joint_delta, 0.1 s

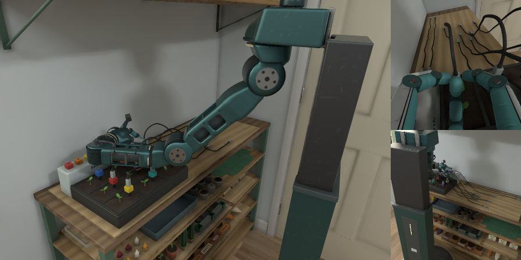R joints -27 38 54 -90 -99 -136, 531 -7 971, -20 -86 -47, -70 46 -55, 17, tips 0 -17 148, 19 11 152, 10 -6 131. Torso joints 675. Base. Camera -101 779 1476, 41 -82 -41, -89 -46 3

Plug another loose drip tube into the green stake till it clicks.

R507496557527502434501t500498502i500501500m500500500 B500500500
